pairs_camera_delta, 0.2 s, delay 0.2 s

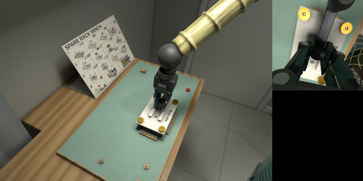R 111 46 807, -2 71 70, 89 33 -30, 25. Camera 701, 2 -72 -69

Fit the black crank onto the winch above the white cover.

position x=+0 y=+7 z=+7 rotation rx=+0.1 ry=+0.1 rz=-0.1 grip=-10
